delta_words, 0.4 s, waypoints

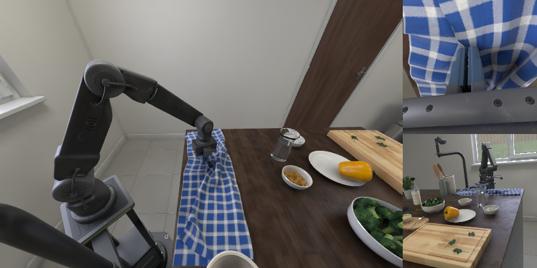R 12 461 435, 0 100 0, 93 0 36, 2. Camera 492, 0 59 81, 100 0 0

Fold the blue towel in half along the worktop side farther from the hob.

R left 5 up 7 cw 3 open 3
